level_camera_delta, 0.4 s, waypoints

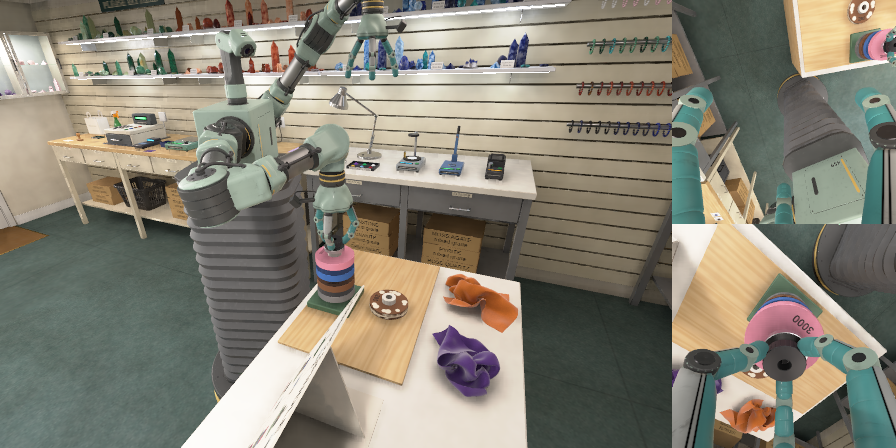R -18 410 743, -1 100 0, 27 0 96, 35, tips 0 -25 145, 24 10 145, -22 13 145. L 104 47 1089, 0 100 0, -8 0 -100, 142, tips 0 82 147, 71 -41 147, -71 -41 147. Base. Camera 604, -1 44 90, 100 3 0

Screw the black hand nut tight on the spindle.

R500484500500500499508t500495500i504502500m496502501 L500500500500500500500 B500500500
